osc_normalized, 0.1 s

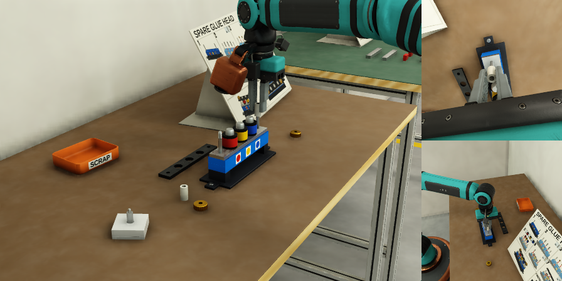R 503 -371 125, 0 0 -100, -97 24 0, 15. Camera 205 878 573, 29 -87 -39, -95 -31 -1

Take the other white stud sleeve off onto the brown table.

[0.060, -0.015, 0.044, 0.000, 0.000, 0.000, 1.00]
